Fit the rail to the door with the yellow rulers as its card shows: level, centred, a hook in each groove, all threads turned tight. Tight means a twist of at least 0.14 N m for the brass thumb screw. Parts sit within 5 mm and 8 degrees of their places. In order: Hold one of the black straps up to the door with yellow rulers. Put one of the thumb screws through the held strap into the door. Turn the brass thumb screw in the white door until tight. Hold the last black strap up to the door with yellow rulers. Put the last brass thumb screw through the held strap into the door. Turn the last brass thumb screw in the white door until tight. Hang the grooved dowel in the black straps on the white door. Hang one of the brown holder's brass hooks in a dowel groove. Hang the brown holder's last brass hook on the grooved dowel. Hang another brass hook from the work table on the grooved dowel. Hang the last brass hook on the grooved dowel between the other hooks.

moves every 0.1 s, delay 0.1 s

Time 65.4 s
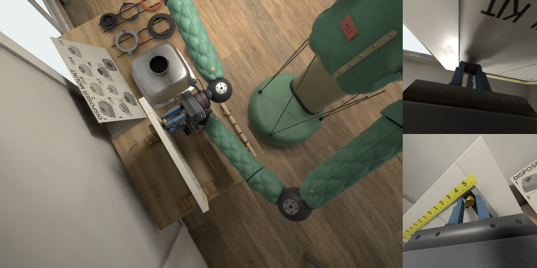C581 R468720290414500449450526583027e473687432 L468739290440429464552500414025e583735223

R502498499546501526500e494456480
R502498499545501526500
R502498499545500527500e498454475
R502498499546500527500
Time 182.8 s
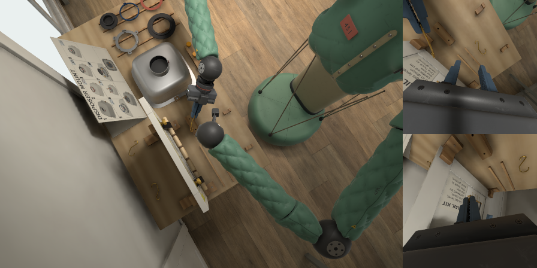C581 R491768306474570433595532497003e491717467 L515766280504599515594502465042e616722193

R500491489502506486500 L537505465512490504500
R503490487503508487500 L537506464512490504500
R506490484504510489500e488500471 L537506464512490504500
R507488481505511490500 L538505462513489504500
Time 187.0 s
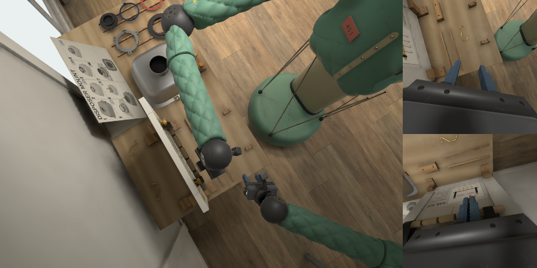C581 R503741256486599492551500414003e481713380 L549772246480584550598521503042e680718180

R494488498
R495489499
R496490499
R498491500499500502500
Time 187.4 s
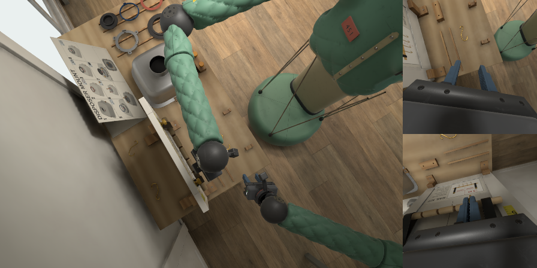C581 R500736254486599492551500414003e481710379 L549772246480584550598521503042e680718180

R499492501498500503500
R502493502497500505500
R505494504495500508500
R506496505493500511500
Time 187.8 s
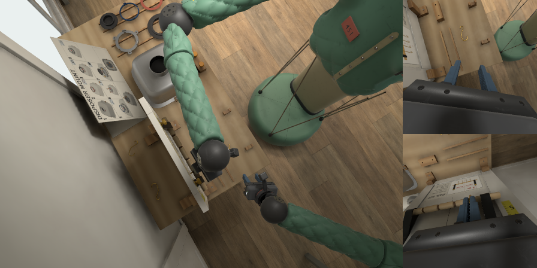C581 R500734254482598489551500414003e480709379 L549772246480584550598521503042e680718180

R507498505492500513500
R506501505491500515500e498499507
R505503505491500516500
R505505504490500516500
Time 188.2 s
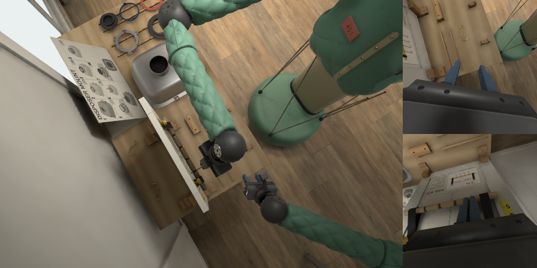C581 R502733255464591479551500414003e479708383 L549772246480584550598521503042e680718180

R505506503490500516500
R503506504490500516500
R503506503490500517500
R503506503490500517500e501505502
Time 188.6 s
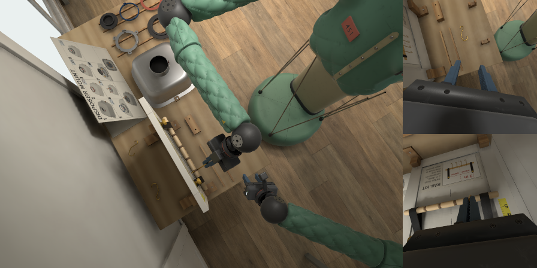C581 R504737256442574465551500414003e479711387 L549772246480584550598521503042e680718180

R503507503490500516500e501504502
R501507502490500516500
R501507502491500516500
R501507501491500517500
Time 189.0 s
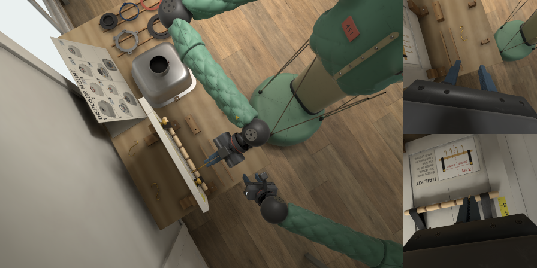C581 R504740257428555457551500414003e479712388 L549772246480584550598521503042e680718180

R500506501490500516500e503507497
R500506501490500516500e503507497
R499506501490500517500e503507496
R499507501490500517500e504509495
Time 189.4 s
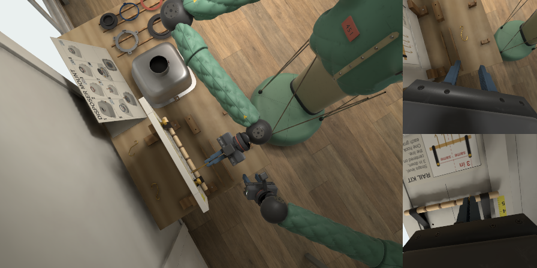C581 R504743257417527451551500414003e480716388 L549772246480584550598521503042e680718180

R498507500490500517500e504509494
R498506500490500516500e504508493
R498506500490500516500e505509492
R497506499490500516500e505508491
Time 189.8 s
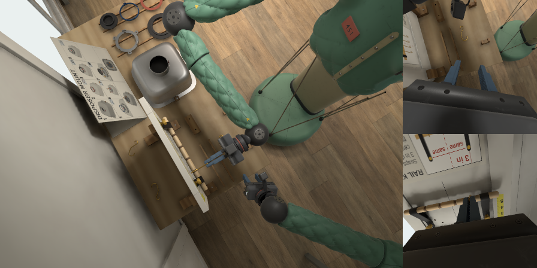C581 R504746256414502449551500414003e482718386 L549772246480584550598521503042e679718180

R496506499490500517500e505507489
R496504499491500517500e505506488
R496504499490500516500e508517493
R496503498490500516500e513530500
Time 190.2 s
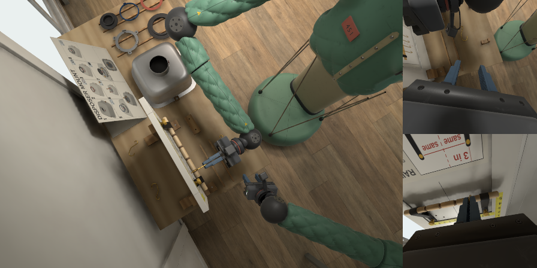C581 R502749255417474450551500414003e483721382 L549772246480584550598521503042e679718180

R495505498490500517500e516537504
R495504498490500517500e515531500
R495504499490500516500e515528498
R494503498490500516500e515525495
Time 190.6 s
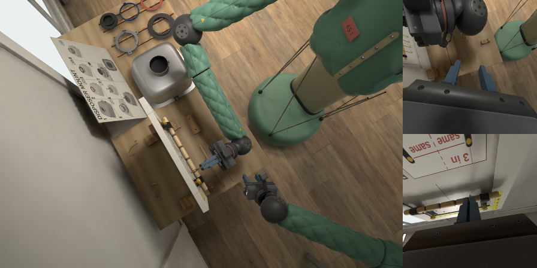C581 R500752254426449456551500414003e489733383 L549772246480584550598521503042e679718180

R494504498491500516500e516526495
R497502499495500510500e512518496
R500500501498500504500
hold
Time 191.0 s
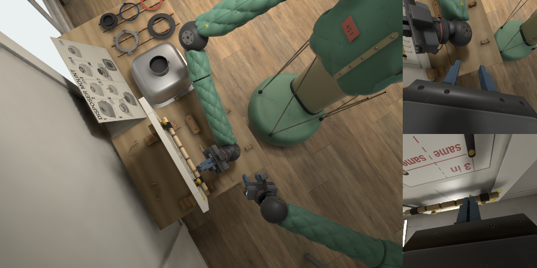C581 R497754252438430463551500414003e494742383 L549772246480584550598521503042e680718180

L501499502
R500498501500500500519
hold
hold
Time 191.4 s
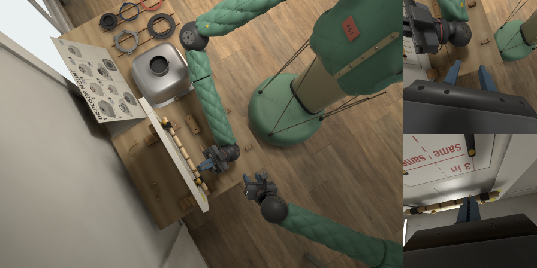C581 R497753253439429464551500414004e494742383 L549772246480584550598521503042e680718180

hold
R501499502
R503500503
R505501504
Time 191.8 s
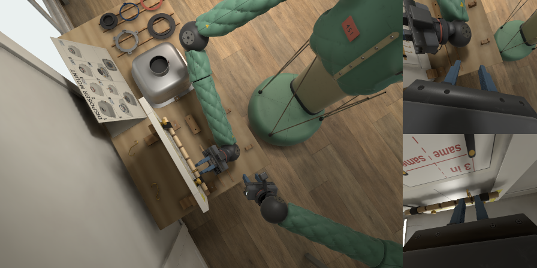C581 R497754252439429464551500414022e494742383 L549772246480584550598521503042e680718180

R508502506
R512504508e508515505
R514506510e512522509
R514506511500500500495e510519509
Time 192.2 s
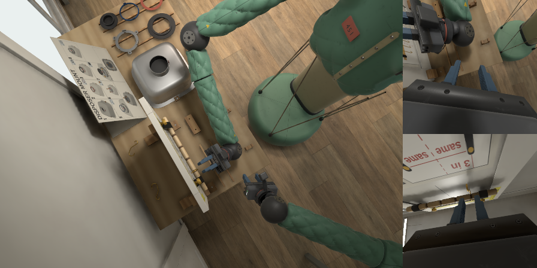C581 R500755254439430464551500414022e495745385 L549772246480584550598521503042e680718180

R510504513502501500500e504508509
R507504518505502501500
R505503527510503503500
R504504535514504504500 L500499502500500500508
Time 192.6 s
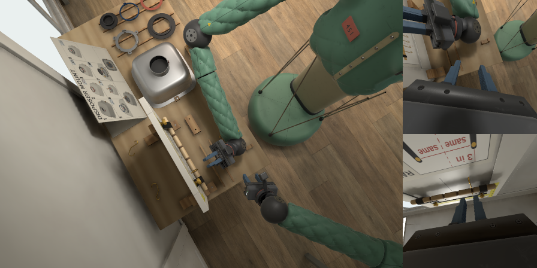C581 R505758261439431461549505413017e496749394 L549772246480584550598521503042e679718180

R502504541517505505500e487487540 L497501506498500499500
R502504543517506505500e487485540 L494504512496500499500
R502504543517506505500e489484541 L489510520493501498500
R503505544518506505500e492485543 L484515528489501496500
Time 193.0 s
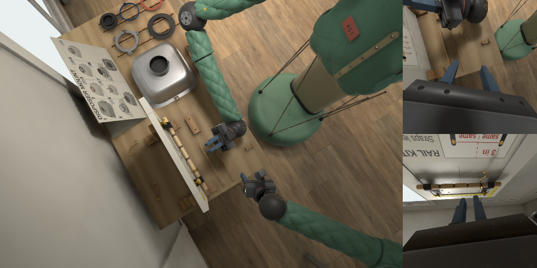C581 R506760278440438450541530414017e490743413 L547774249481586547598520502050e674721181

R502505543517505504500e493484543 L479518535487501495500
R502505544517506504500e494483543 L478520538486501495500
R503504544517506505500e496483542 L478520537486501495500
R503504544518506505500e498482542 L478519537485502495500
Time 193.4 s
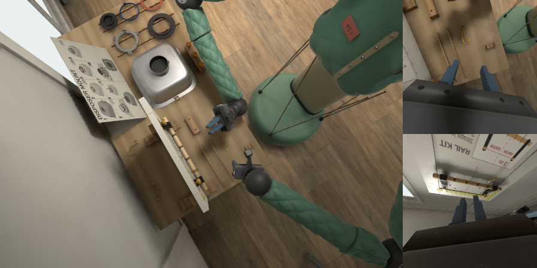C581 R507763293439448441533551421017e488738427 L539781262488594533599514498050e657728184

R502505544518506505500e500481542 L478519538485502495500
R502505543517505505500e501480541 L479519537486501495500
R503506543517505505500e503481540 L480520534487501495500
R503505539515505504500e504484535 L484521529489501496500
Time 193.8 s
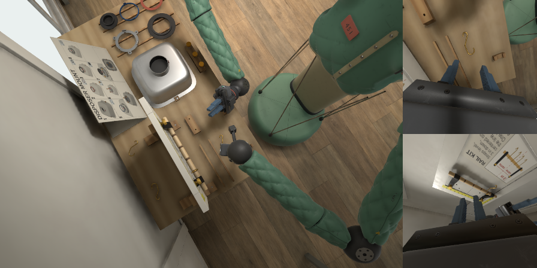C581 R508765312437460434523572435017e488729446 L529790277496599513600505494050e631735193

R502503529511504503500e503487525 L490522519493501498500
R502501518508503502500 L496524509496500499500
R502499507 L500520501
L501512500
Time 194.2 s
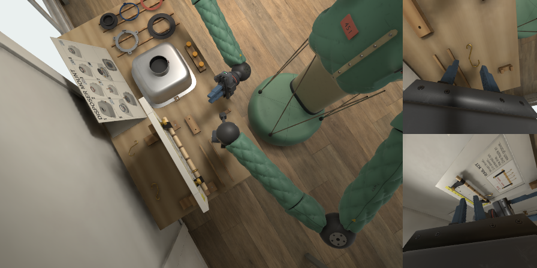C581 R508767325434470431516584448017e490723459 L524801286501600501600500492050e618741202

L501506500
hold
hold
hold
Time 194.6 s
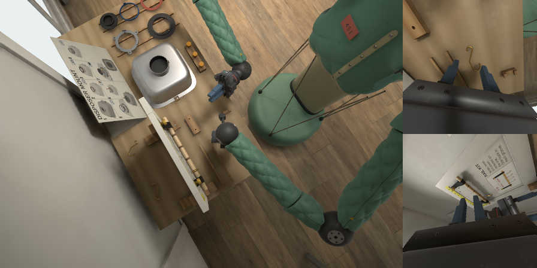C581 R508767325434470431516584448017e490723459 L524804286500600501600500492050e618742202

hold
hold
R502499498 L502499498
R502499497 L502498498
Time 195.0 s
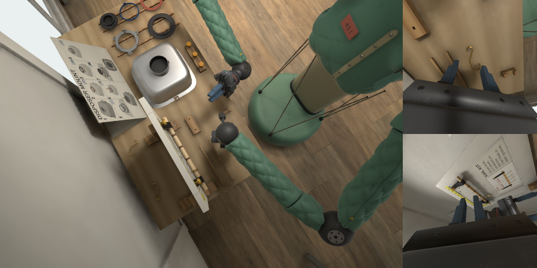C581 R508767326434470431516584448017e490723459 L524804286500600501600500492050e618742202

L502498498
hold
hold
hold
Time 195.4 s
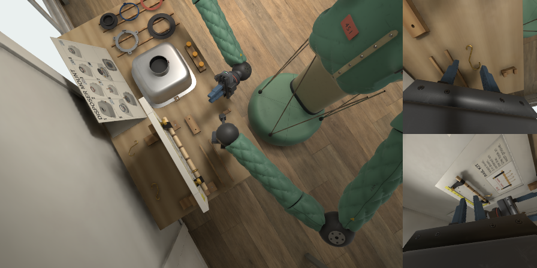C581 R508767325434470431516584448017e490724458 L524804285500600501600500492050e619741202

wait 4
L501499500500500500465
L501502500
L501506501
L502511501
L501515501e498505504
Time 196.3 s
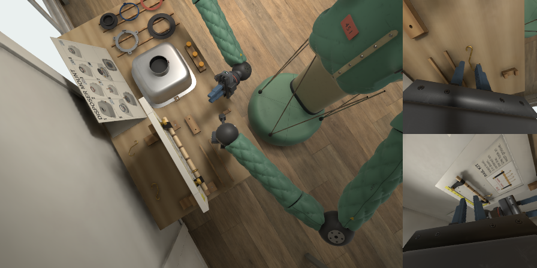C581 R508767325434470431516584448017e490724458 L524807286500600501600500492015e619743203

L501517501e497505505
L501517502
L501513501
L501509500
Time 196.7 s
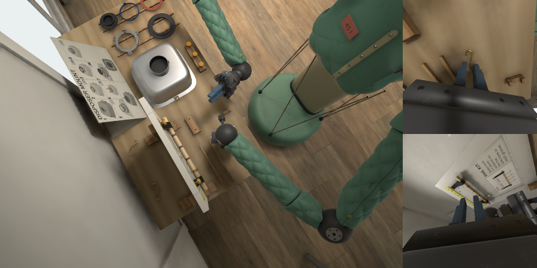C581 R508767325434470431516584448017e490724458 L524814286500600501600500492015e619744204

L501505499500501501500
L502503500
hold
hold
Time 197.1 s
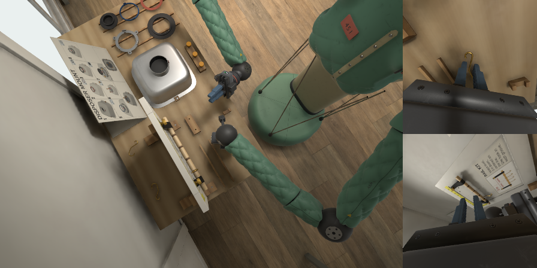C581 R508767325434470431516584448017e490724458 L524816286500600501600500492015e620746204

L501499500500500500485
hold
hold
hold
hold
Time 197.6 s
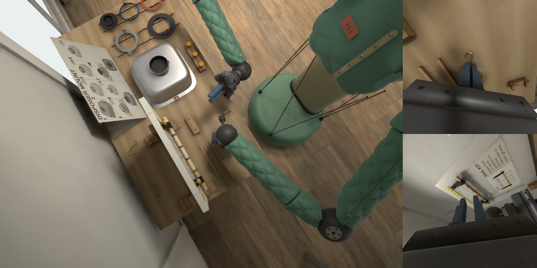C581 R508767325434470431516584448017e490724458 L524816286500600501600500492003e620746204

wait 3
L501500500
hold
hold
L501497500
L501493500
L501487500
L501482500
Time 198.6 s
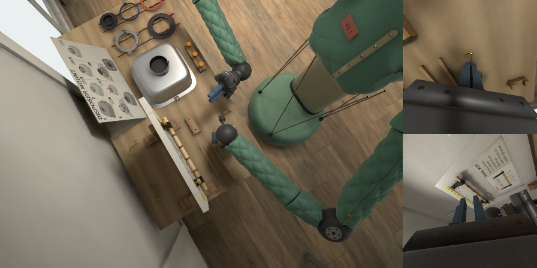C581 R508767325434470431516584448017e490724458 L524814286500600501600500492003e619745204

L501479500
L501479500e493491497
R504499497502498501500 L500481500500502499500
R506500493505497501500 L499480500501504498500
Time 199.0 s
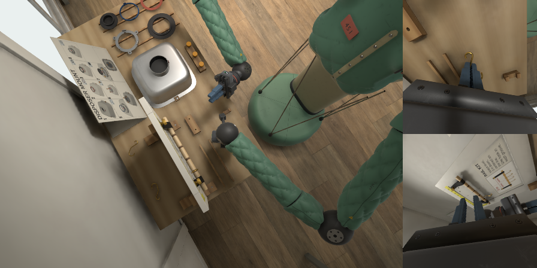C581 R509767324435470430516585449017e490724458 L524806286500600500600500490003e618742202

R510501487509495502500 L497477502501508497500
R515502482513493502500e492489490 L495472503502513497500
R517503479515491502500e490485488 L494467503502515496500
R517503478516490503500e489483487 L494466502502516495500
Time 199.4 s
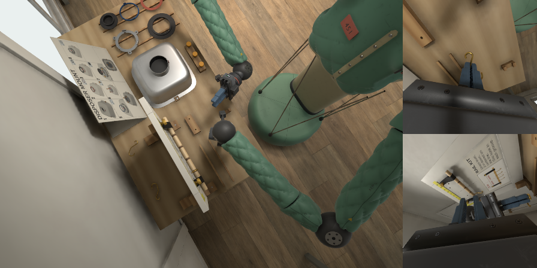C581 R513768319441479422517591463017e488721457 L522796287504600502597497477003e614738202

R517503478516491503500e489485486 L494465503502516495500
R518504477516491502500e488485484 L493464503502517495500
R517504479516491502500e489484483 L494466503502516496500
R516503481515491502500e489482483 L495469502502514496500
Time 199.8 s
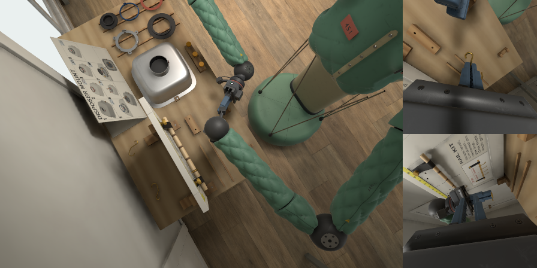C581 R519771309453497412517598487017e484715451 L519782289512599503588491454003e606730201

R512501486511493502500e491485486 L497477502501510497500
R508500492506496501500e494491490 L499486501501506498500
R505500496503498500500 L500492500
L501497500500501500500
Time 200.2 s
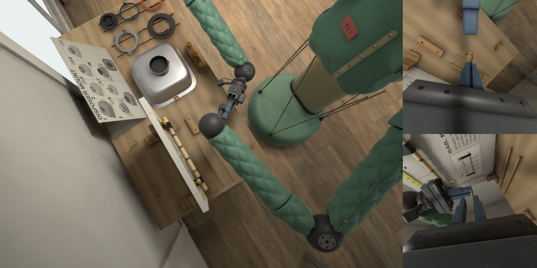C581 R523772304460508409516599502017e481710445 L517774289516599503581488443003e601724202

hold
hold
hold
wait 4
R500499496
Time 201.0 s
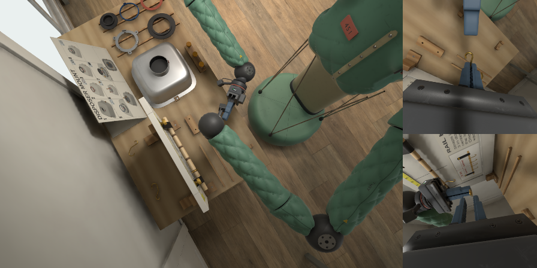C581 R523772304461509408516599502017e481710445 L517774289516599503581488442003e601724202

R497500491
R494501485
R493501481500501500500
R493501482e496500481
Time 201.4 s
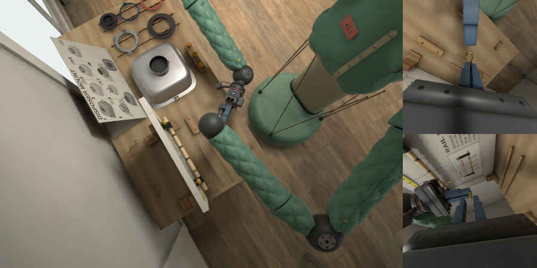C581 R521773299460508409516599502017e480711441 L517774289516599503581488442003e601724202

R495500486
R497500490
R499499494
hold
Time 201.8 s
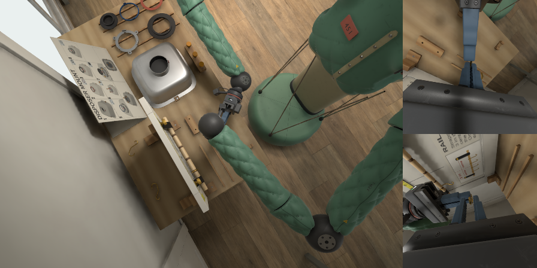C581 R519773294460508409516599502017e479710437 L517774289516599503581488442003e601724202

L501498500
R501499500500500500483
hold
hold
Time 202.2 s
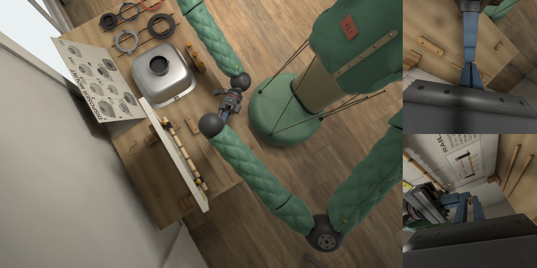C581 R518773294460508409516599502004e479710437 L517774289516599503581488442003e601724202

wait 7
L502499500500500500514
hold
hold
L501498499
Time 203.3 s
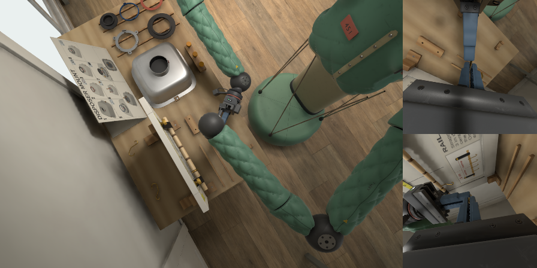C581 R518773294460508409516599502003e479710437 L517774289516599503581488442017e601724202

R502499500 L500497499
L499495498
L498491496
L495485493
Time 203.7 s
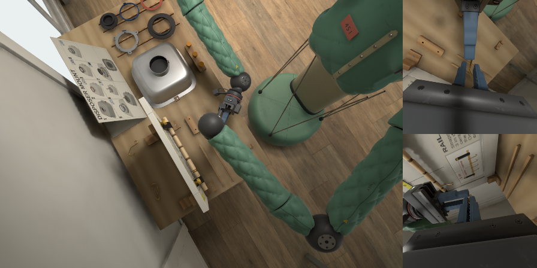C581 R519773294460508409516599502003e479711437 L517773289516599503581488442017e600723202

R501498500500501499500 L494482492
R499496500500503497500 L493481492
R497494500501505494500 L496480489501500500500
R494492499501509491500 L502479485502500501500
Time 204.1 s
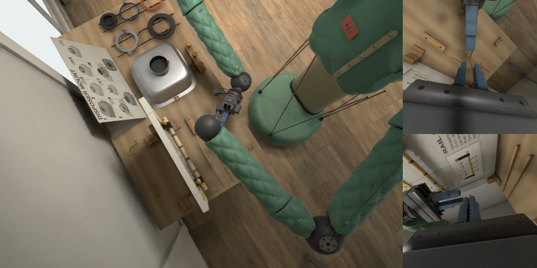C581 R518773294458509410518598502003e479711437 L514767286516599503581488443017e599720201

R492491499501512488500e498500494 L510482478505500503500
R492490499500513486500e498500492 L517487473508500504500
R492490499500513486500 L522500470511500505500e546504477
R492490499501513486500 L523516474512501507500
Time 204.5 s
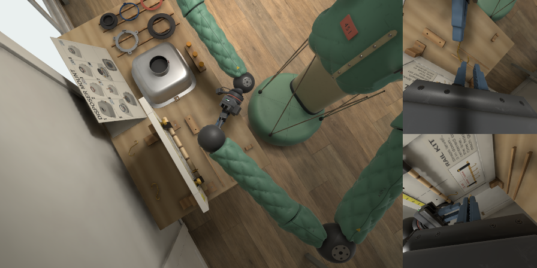C581 R514769294446520418537593498003e479711435 L518760276512599511581497442017e614718192

R491490500501513486500 L519522480511501507500
R490490500500513486500 L514518488508500505500
R490491501500513486500e498498491 L507510494505500503500
R491491502500513486500
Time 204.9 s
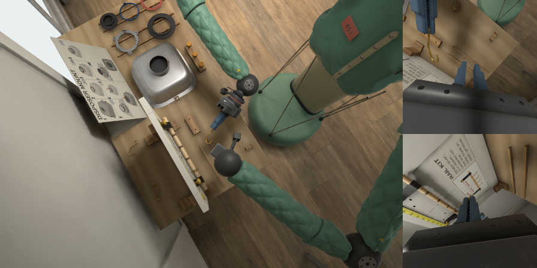C581 R510765294437532430554583490003e478711432 L525768268504597525580512442017e630723188

R491490501501513486500
R492490501501513486500 L501498501
R493490501500513486500
R493491500500513486500e498497492
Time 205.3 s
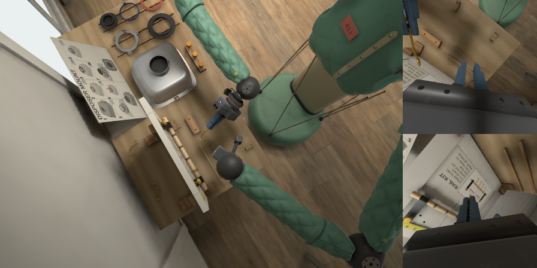C581 R506762294433547442568570479003e478711429 L525769268503596526580513442017e631723187

R493491500501513486500
R493490501501513486500
R493490501500513486500
R493490501500513486500
